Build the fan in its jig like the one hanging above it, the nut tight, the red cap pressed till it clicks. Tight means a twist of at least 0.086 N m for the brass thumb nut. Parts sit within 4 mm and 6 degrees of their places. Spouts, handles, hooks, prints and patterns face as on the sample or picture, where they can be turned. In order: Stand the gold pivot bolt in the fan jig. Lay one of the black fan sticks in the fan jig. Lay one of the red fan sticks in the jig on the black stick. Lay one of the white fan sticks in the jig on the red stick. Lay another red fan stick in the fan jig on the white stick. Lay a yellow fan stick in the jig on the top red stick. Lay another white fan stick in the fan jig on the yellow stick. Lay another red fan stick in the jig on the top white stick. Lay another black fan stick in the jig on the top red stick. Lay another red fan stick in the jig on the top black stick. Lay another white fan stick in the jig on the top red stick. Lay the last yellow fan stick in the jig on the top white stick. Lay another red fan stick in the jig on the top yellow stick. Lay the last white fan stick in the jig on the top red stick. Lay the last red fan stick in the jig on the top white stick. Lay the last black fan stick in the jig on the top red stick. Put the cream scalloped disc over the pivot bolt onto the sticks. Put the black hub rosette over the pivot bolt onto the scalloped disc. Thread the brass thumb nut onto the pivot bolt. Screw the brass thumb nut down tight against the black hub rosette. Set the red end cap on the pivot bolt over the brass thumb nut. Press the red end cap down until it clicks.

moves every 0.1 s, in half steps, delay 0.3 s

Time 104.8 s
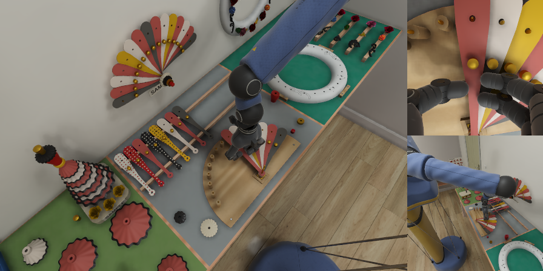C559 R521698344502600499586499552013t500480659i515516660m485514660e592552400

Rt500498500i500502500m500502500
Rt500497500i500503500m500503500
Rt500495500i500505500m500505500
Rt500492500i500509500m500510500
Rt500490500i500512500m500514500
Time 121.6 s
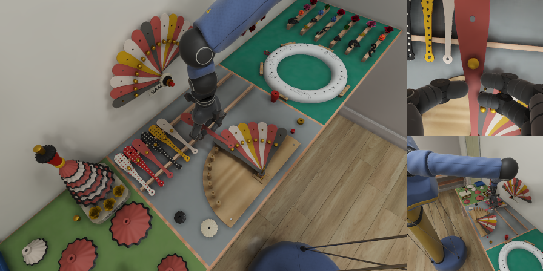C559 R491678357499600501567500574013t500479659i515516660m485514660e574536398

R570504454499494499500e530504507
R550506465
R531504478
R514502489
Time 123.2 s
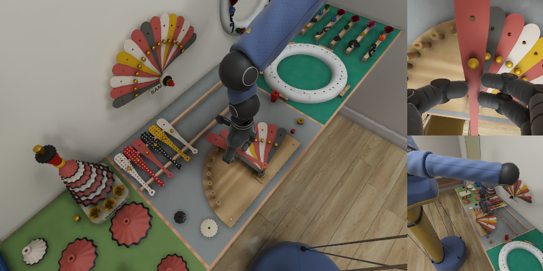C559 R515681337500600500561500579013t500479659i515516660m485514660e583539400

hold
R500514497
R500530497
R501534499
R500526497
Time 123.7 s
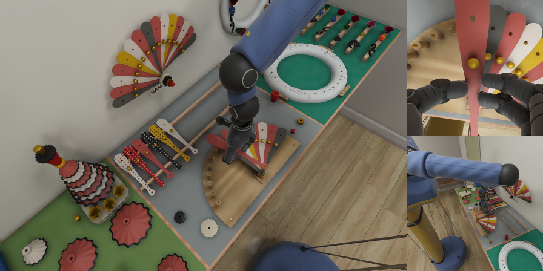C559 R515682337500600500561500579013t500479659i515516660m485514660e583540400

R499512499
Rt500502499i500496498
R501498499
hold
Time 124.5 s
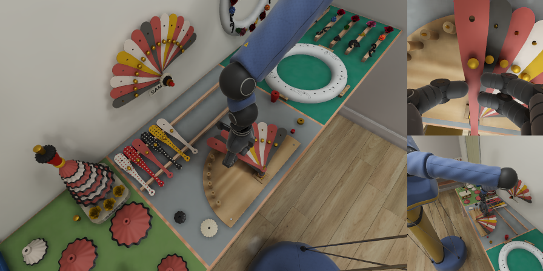C559 R515689337500600500561500579013t500479659i515516660m485514660e583545399

R500528497
R499528496
R500524497
R500516497
R500506497
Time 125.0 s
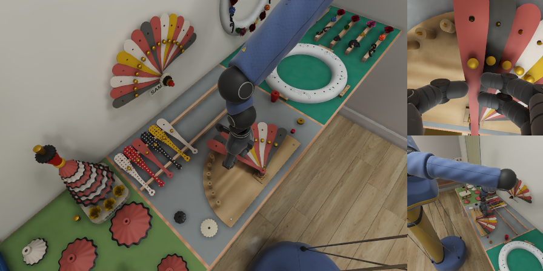C559 R515693337501600499561500579013t500479659i515516660m485514660e582547398

R500500497
hold
hold
Rt500501500i500498499m500499500
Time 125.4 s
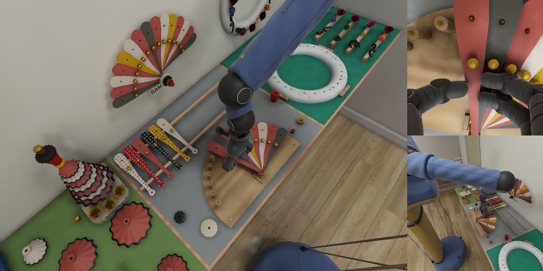C559 R514697337501600499561500579013t500479659i515516660m485514660e581550397

Rt500500499i500499500m500499500
Rt500498500i500502500m500502500
Rt500497500i500503500m500503500
Rt500496500i500505500m500505500
Rt500492500i500509500m500511500
Rt500489502i500512500m500514500
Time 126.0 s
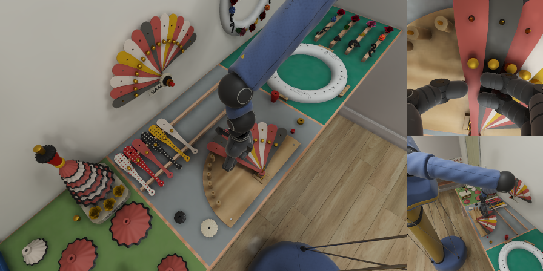C559 R514697337501600499561500579015t500478658i515516660m485515660e581550397

Rt500493501
Rt500497500
hold
R500490497
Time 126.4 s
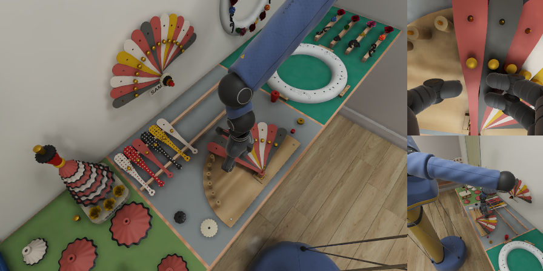C559 R514697337501600499561500579035t500469660i515526660m485526660e581550397

R500478497e500480506
R487462507e499470507
R466448525500504500500
R436450538500510500500
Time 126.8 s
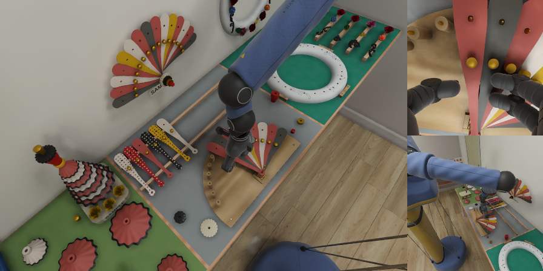C559 R514696337501600499561500579040t500468659i515530660m485531660e581550397

R412468542500512500500
R395484542500510500500
R391494540500510500500
R389496539501510501500
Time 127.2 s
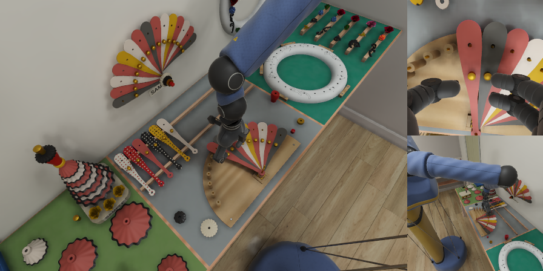C559 R505687343501600499564500576040t500468659i515530660m485531660e580543398

R394500538501510501500e429502468
R397504540501508501500e428508464
R401516542501508501500e434518461
R415532542501508501500
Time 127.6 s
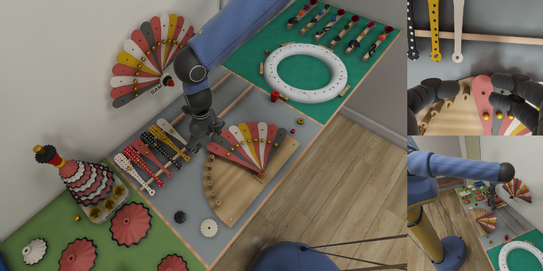C559 R483686353501600499570500572040t500468659i515530660m485531660e567543394

R429544542503506503500
R449546536
R469536522503502503500
R486520511
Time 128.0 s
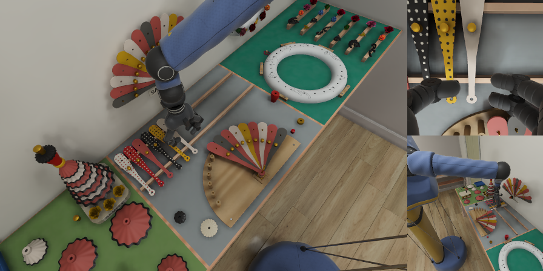C559 R463691362501600498574500567040t500468659i515530660m485531660e553545386

hold
hold
R501498499
hold
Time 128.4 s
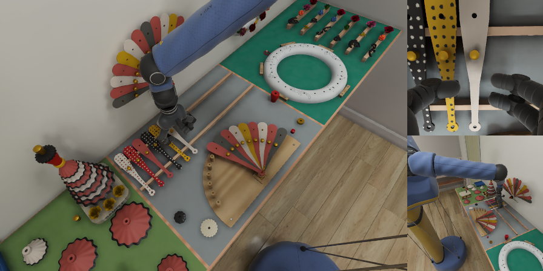C559 R457698367500600499575500566040t500468659i515530660m485531660e547551381

R497504500t500506500i500495500m500495500
R491512503501502499500
R490518504t500506500i500495500m500495500
R493518501i500495500m500495500
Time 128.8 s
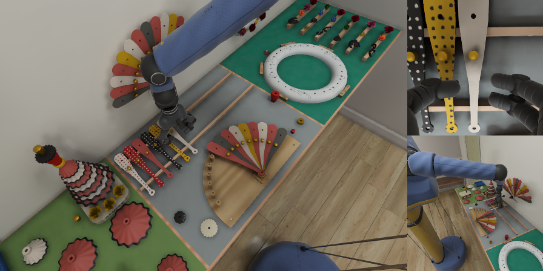C559 R457698367500600500575501567040t500468659i515530660m485531660e547551381

R497512500t500502500i500495500m500495500
R500504500t500502500i500495500m500495500
R501502499t500502500i500495500m500495500
Rt500503500i500495500m500495500
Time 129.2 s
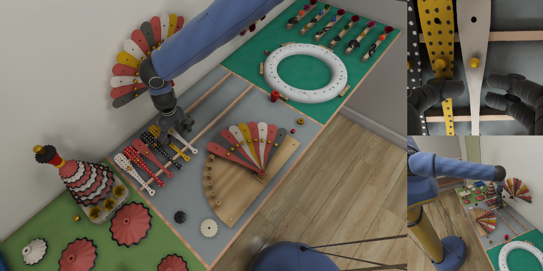C559 R455702368500600500575500566027t500475659i515524660m485524660e544554378

Rt500503500i500495500m500495500
Rt500503501i500495500m500495500
Rt500500501i500498500m500495500
Rt500499500i500500499m500495499
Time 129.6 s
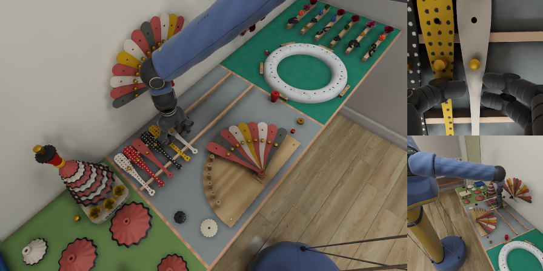C559 R455703368500600500575500566018t500478658i515518660m485519660e544554378

Rt500501499i500499499m500499499
Rt500503499i500497499m500499499
hold
R504494496
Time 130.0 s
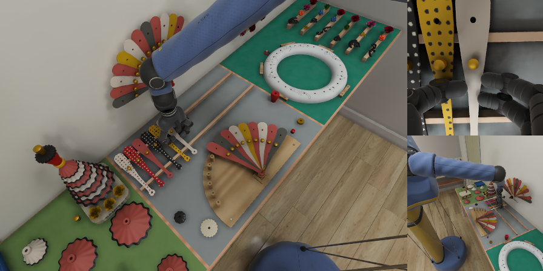C559 R455703368500600500575500566015t500478659i515517660m485514660e544554378

R506484494t500503499
R511462489
R518438482500498500500
R530420476500494500500
R541410471500490500500
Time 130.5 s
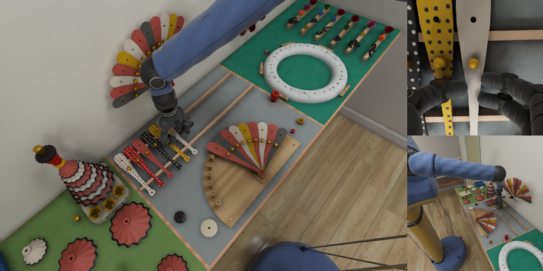C559 R456702368500600500575500566015t500478659i515517661m485514660e545554379

R554416464499486499500
R571438458500484497500
R587464454500482497500
R595484451499480499500
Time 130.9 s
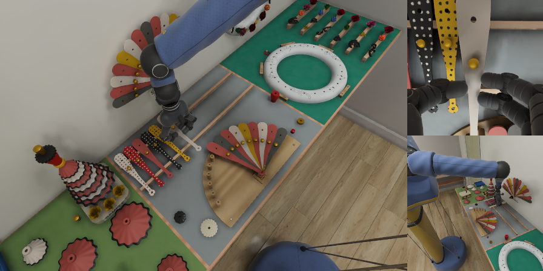C559 R461687363499600501573500569015t500478659i515517661m485514660e552543386

R598496448499480499500
R598498448499482499500e547494521
R595498451499482499500
R598498451499480499500
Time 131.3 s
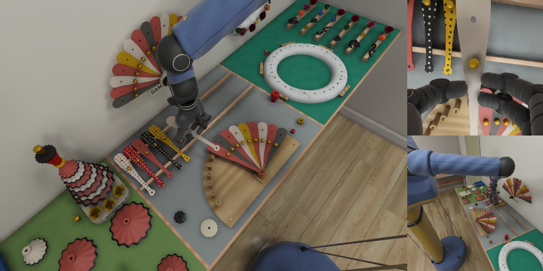C559 R478678355499600501563500577015t500478659i515517661m485514660e563537393

R594500452499482499500
R587502457500486497500
R567504465500490497500
R543504475499494499500
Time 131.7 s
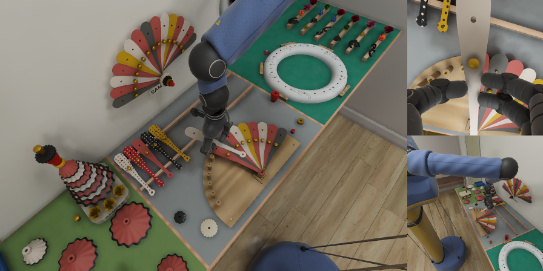C559 R498678344499600501552500585015t500478659i515517661m485514660e574535398

R523504483499496499500
Ri500496498m500499500
hold
hold
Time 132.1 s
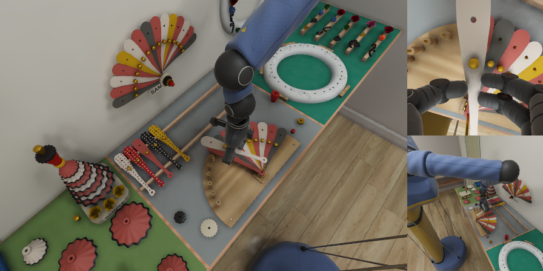C559 R512679337499600500545500589015t500478659i515517661m485514660e580537400

R497498486
R493500476
R492500477
R496500487
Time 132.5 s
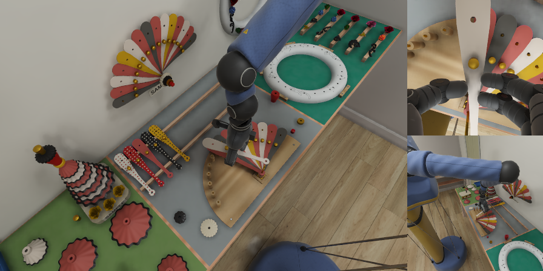C559 R513680337500600500544500590015t500478659i515517661m485514660e581537400

R499506493
R500512497e499506499
R501508499
hold
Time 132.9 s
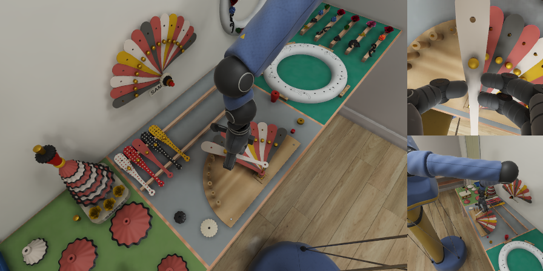C559 R512680333500600500544500590015t500478659i515517661m485515660e578538399

R500498497
hold
R500500497
R500514497
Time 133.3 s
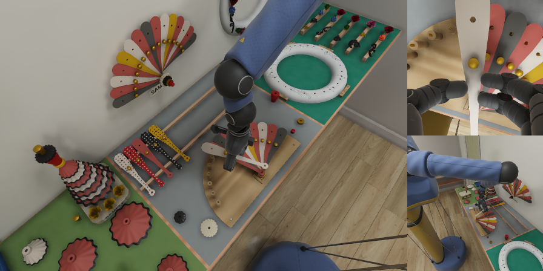C559 R512682333500600500544500590015t500478659i515517661m485514660e577539398

R499528496
R499532496
R500524497
R500514497
hold
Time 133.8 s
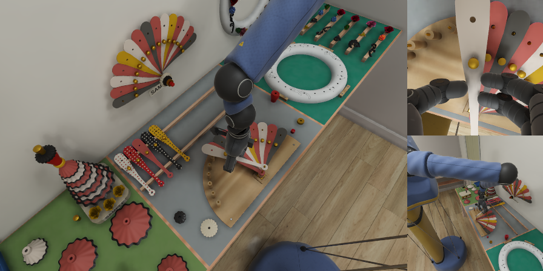C559 R512685333500600500544500590015t500478659i515517661m485515660e577541398

hold
hold
hold
R500506497
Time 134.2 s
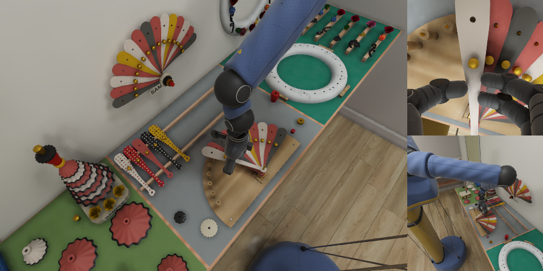C559 R512689333500600500544500590015t500478659i515517661m485515660e576544397

R500516497
R500524497501500501500
R500524497
R501520496
R500512497
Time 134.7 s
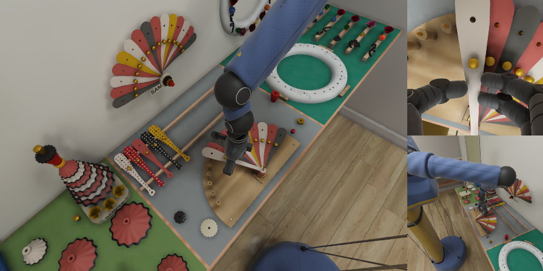C559 R512692333500600500544500590015t500478659i515517661m485515660e576545397

R500506497
hold
hold
hold
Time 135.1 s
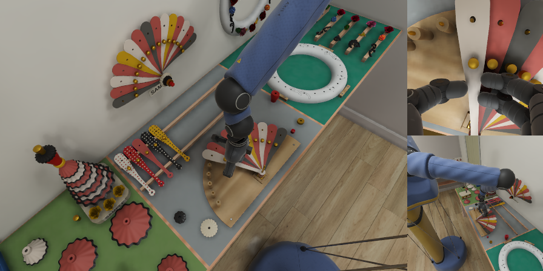C559 R512696333500600500544500590015t500478659i515517661m485515660e576548396

Rt500502499i500498499m500499500
Rt500500501i500499500m500499500
Rt500498500i500502500m500502500
Rt500497500i500503500m500503500
Rt500495499i500507500m500507500
Rt500488501i500513500m500515500
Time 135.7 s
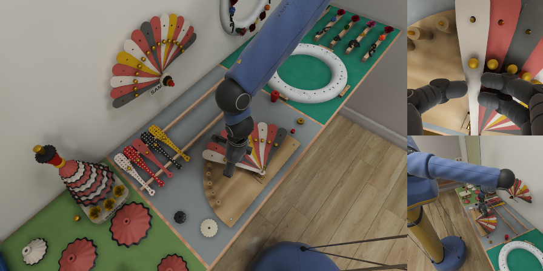C559 R512696333499600500544500590015t500478659i515517661m485514661e576549396

Rt500492501
Rt500495500
hold
Rt500500499
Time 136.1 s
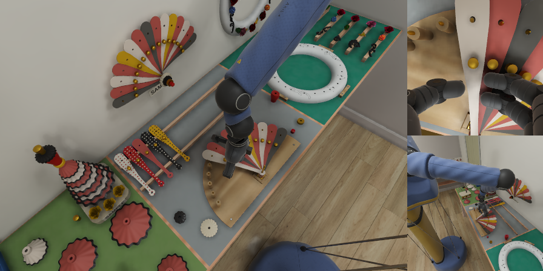C559 R512696333499600500544500590027t500473659i515523661m485521661e576549396

R500490497i500500499
R500480497
R491466506500504500500
R473454521500510500500
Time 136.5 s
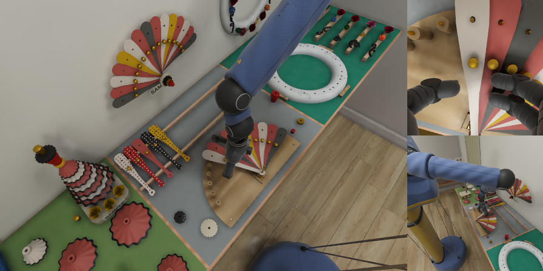C559 R512696333499600500544500590040t500468659i515530661m485530661e576549396

R447454532500514500500e483466500
R421470533500518500500
R404484531499518499500
R397494526500518497500
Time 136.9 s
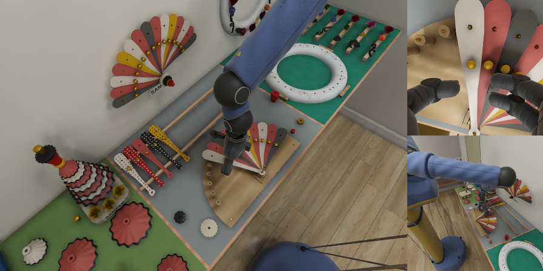C559 R510690335499600500547500588040t500468659i515530660m485530661e577545397

R395496525500516500500
R397498523501516501500
R399500526501516501500
R398500525501516501500
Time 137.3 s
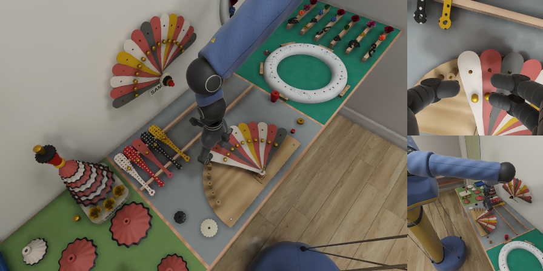C559 R491686342500600500558500582040t500468659i515530660m485530661e567542394

R402508526501516501500
R408520529501514501500
R422534532501510501500
R436544535501508501500
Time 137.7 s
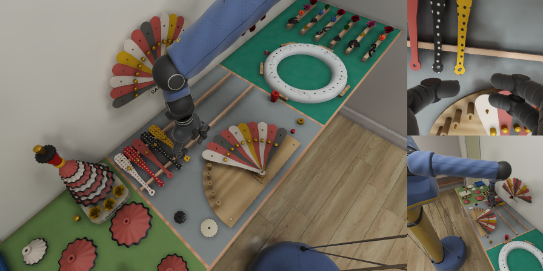C559 R470687348501600499567500574040t500468659i515530660m485530661e554544387

R455542531503506503500
R473530521503504503500
R490518510
hold
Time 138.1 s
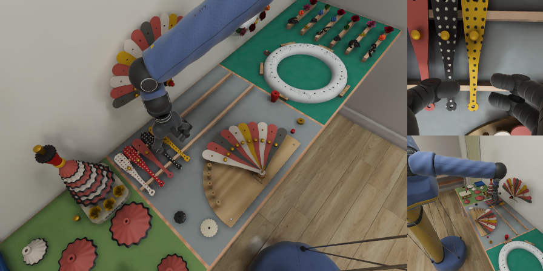C559 R453694355501600499573500568040t500468659i515530660m485530661e542550378

hold
R500496497
hold
R497504500t500506500i500495501m500494500
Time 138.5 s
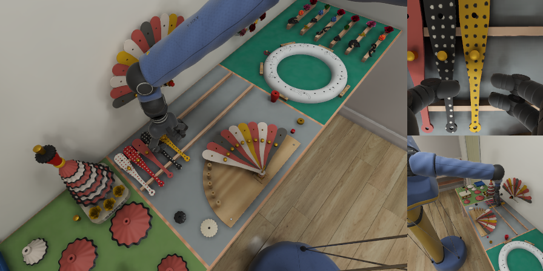C559 R449698358500600500574500567040t500468659i515530660m485530661e539554375

R493512504500502500500
R491518506i500495500
R494518506t500503500i500494500m500494500
R497514500t500502500i500494500m500494500
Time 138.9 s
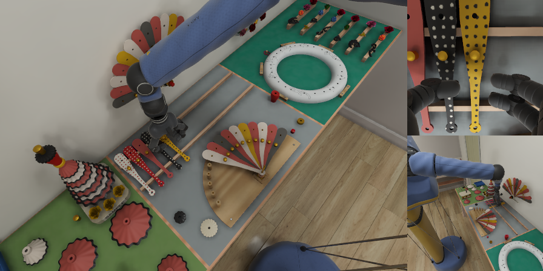C559 R449699359500600500574500567039t500469659i515530660m485530661e539554375

Rt500502500i500495500
R503500497t500503500i500494499m500494499
Rt500503500i500494499m500494499
R501500499t500504500i500495500m500495500
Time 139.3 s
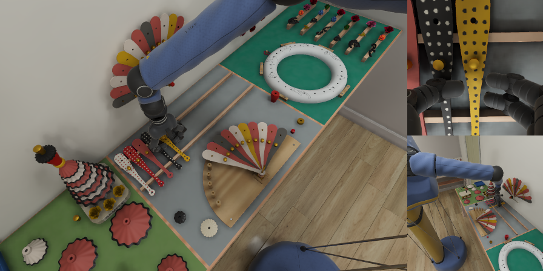C559 R447703360500600500575500566025t500475658i515523660m485522661e538556373

Rt500504500i500495500m500495500
Rt500499500i500501500m500495500
Ri500501500m500495500
Rt500502499i500498499m500499499
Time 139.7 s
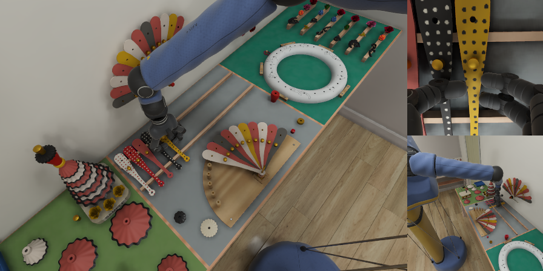C559 R447703360500600500575500566016t500478658i515517660m485516660e538557373

Rt500504499i500497499
hold
Rt500504499i500497499m500499499
hold
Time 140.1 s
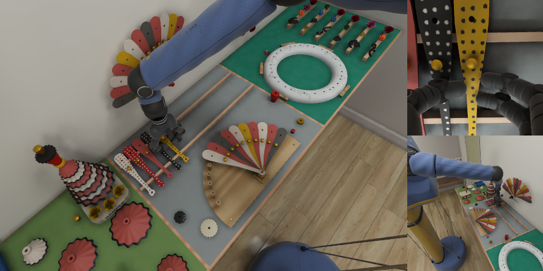C559 R447703360500600500575500566015t500477658i515516660m485512660e538557373

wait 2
R503488494
R507472490
R516446485500498500500
R528424478500494500500e521448533
R540410472500486500500
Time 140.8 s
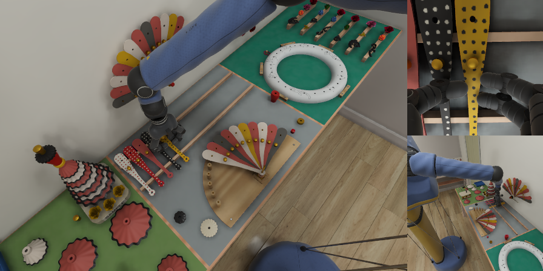C559 R448702360500600500575500566014t500479659i515516660m485514660e538556373

R550410468500480500500
R570430465500478497500
R588452461500474497500
R601478457499472499500
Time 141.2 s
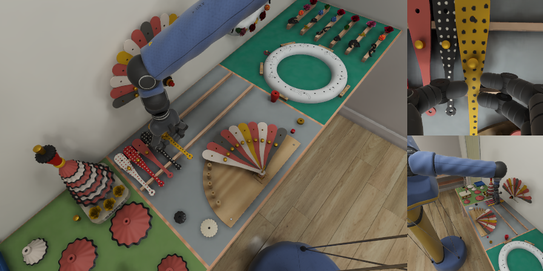C559 R453689356499600500571500570013t500479659i515516660m485514660e544546380

R605492458499472499500
R605500458500474497500
R604498457500474497500
R604498457499474499500
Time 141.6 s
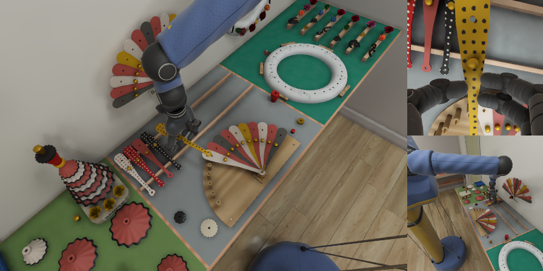C559 R470678348499600501558500582013t500479659i515516660m485514660e555537389

R604498457499474499500e551494523
R596502461499476499500e542496517
R585504467500480497500
R561504474500488497500
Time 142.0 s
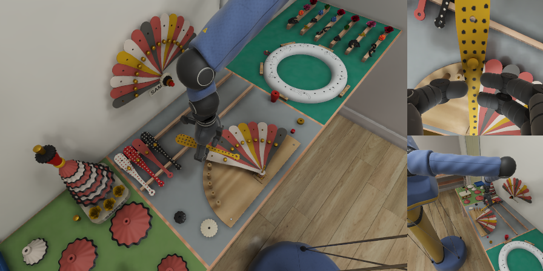C559 R492678340499600501541500591013t500479659i515516660m485514660e566536395

R538504482499494499500
R517502489
R506500494
hold
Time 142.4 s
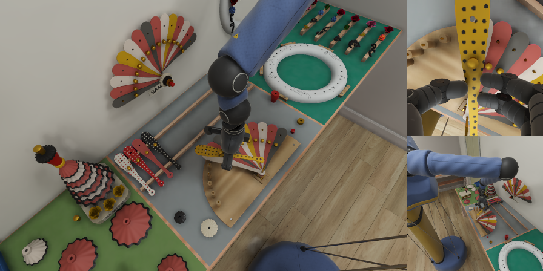C559 R509679333499600501528499596013t500479659i515516660m485514660e574535398

hold
R497498486
R497498475
R497498477
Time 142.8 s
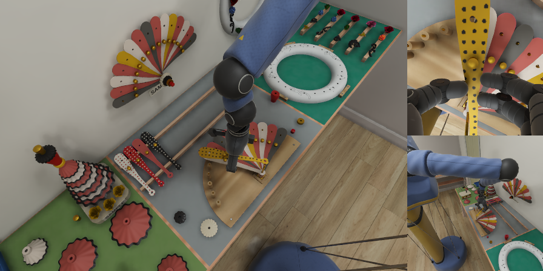C559 R511680332500600500527500596013t500479659i515516660m485514660e575536398

R499500487
R499506496i500496498m500499500
R501512499
R501510499
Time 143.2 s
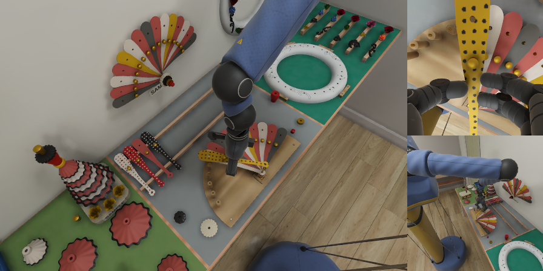C559 R511680329500600500527500596013t500479659i515516660m485514660e573537397

hold
hold
hold
R501514496
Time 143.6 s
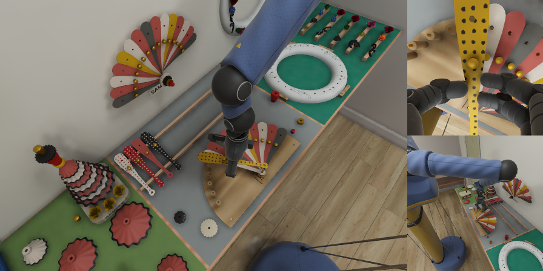C559 R511682329500600500527500596013t500479659i515516660m485514660e572538397

R500530494
R500532497
R499524499
R500514497
